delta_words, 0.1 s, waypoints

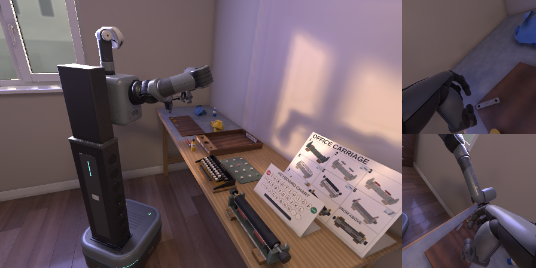R -84 391 1391, 1 100 0, -66 1 75, 10, tips 18 28 107, 26 64 109, 6 44 75, -13 40 67. L -247 576 1722, 0 100 1, 23 1 -97, 9, tips 17 -28 107, 26 -65 109, 6 -44 75, -13 -40 66. Base. Camera 630, 2 41 91, 100 -5 0

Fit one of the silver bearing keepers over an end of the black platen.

R right 0 tipaway 0 open 1t500500500i500501501m500500500r500500501 L right 1 down 5 near 2 open 1t500500500i500500500m500500499r500500500 B500500499
